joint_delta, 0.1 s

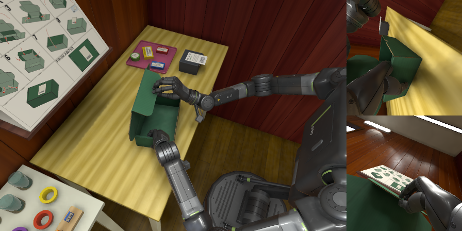R joints 49 20 -63 81 -93 -36 134, 639 11 222, 89 43 -15, 13 8 99, 2, tips 16 37 125, 23 52 125, 4 55 125, -13 53 122, -27 50 109. L joints 48 35 -51 88 58 -51 -56, 580 144 30, 54 13 -83, -15 99 6, 4, tips 14 -45 123, 21 -65 125, 4 -63 125, -12 -60 121, -28 -60 109. Torso joints 288. Base. Camera 338 496 852, 24 -53 -81, -89 -46 4

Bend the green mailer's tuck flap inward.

R511479465423435460600498t503531485i497485493m501490496r501496498l500500500 L495500494499486502500497t505473486i499516495m500507497r500503499l500500500 T499 B500500500
